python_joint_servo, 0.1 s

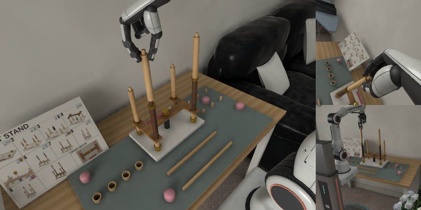R joints 8 -7 92 3 81 -71, 553 37 515, 0 0 -100, 81 58 0, 13, tips 22 49 177, 34 84 178, 8 83 178, -14 60 80, -31 59 72. Torso joints 496. Base. Camera 84 351 781, 62 -45 -65, -65 -76 -9
arm.servo_j([0.144, -0.124, 1.608, 0.057, 1.419, -1.243])
arm.gripper.move(0.013)
arm.move_thumb(0.022, 0.049, 0.177)
arm.move_index(0.034, 0.084, 0.178)
arm.move_middle(0.008, 0.083, 0.178)
arm.move_ring(-0.014, 0.060, 0.080)
arm.move_little(-0.031, 0.059, 0.072)
torso.move(0.496)
base.move(0.000, 0.000, 0.000)

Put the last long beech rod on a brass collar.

arm.servo_j([0.144, -0.132, 1.623, 0.062, 1.406, -1.244])
arm.gripper.move(0.000)
arm.move_thumb(0.023, 0.062, 0.173)
arm.move_index(0.033, 0.077, 0.176)
arm.move_middle(0.008, 0.076, 0.175)
arm.move_little(-0.030, 0.059, 0.073)
